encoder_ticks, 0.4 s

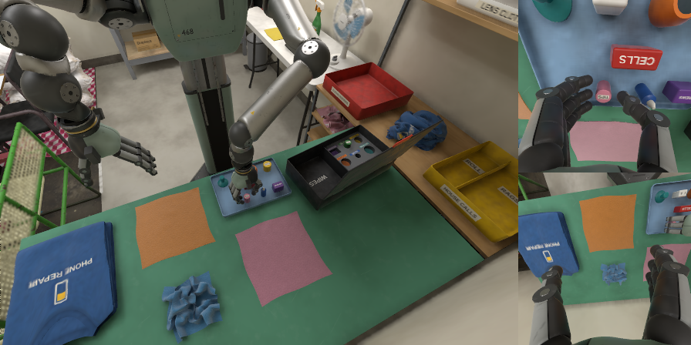R joints 135 46 -136 106 -71 25 52, 515 -326 355, 0 0 -100, 0 100 0, 126, tips 0 -75 145, 23 74 147, 0 74 147, -23 74 147. L joints 78 5 -114 78 -63 -11 75, 504 -6 46, 7 1 -100, 0 100 1, 36, tips 0 28 145, 23 -26 146, 0 -26 147, -23 -26 146. Torso joints 833. Base. Camera 955 -128 820, -55 21 -81, 35 94 0
3579,2577,497,3259,1242,2328,2638,126,0,-75,145,23,74,147,0,74,147,-23,74,147,2939,2100,754,2937,1334,1927,2896,36,0,28,145,23,-26,146,0,-26,147,-23,-26,146,833,0,0,2048

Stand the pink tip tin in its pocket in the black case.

3579,2577,497,3259,1242,2328,2638,126,0,-75,145,23,74,147,0,74,147,-23,74,147,2933,2098,751,2930,1339,1925,2892,35,0,27,145,23,-26,147,0,-25,147,-23,-26,147,833,0,0,2048
